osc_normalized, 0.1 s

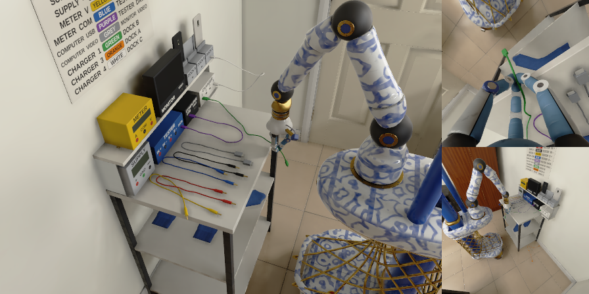R 400 -65 844, 0 -1 -100, 94 35 0, 0, tips 0 -5 149, 7 3 149, -4 5 149. Base. Camera 180 912 1749, 31 -67 -67, -92 -38 -4

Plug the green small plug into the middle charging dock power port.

[0.000, 0.000, 0.000, 0.000, 0.000, 0.000, 0.84, 0.000, 0.000, 0.000, 0.000, 0.000, 0.000, 0.000, 0.000, 0.000, 0.000, 0.000, 0.000]
